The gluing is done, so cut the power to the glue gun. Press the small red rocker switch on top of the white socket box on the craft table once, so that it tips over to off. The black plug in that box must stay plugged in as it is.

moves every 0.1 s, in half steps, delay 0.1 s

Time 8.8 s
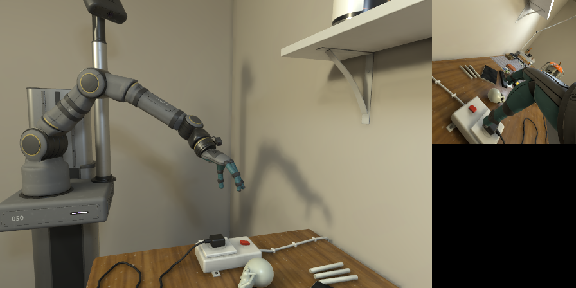C507 R509550429530595493550478416081t512490603i518588605m503589605e408479454

hold
hold
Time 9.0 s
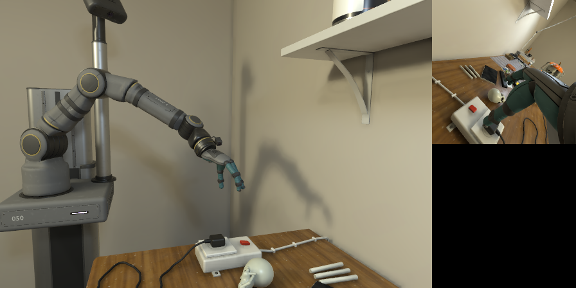C507 R509550429530595493550478416081t512490603i518588605m503589605e408479454

hold
hold
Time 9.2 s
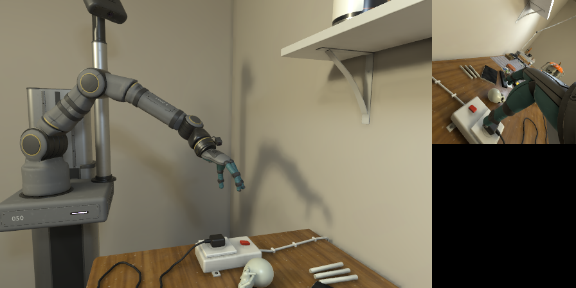C507 R509550429530595493550478416081t512490603i518588605m503589605e408479454

done
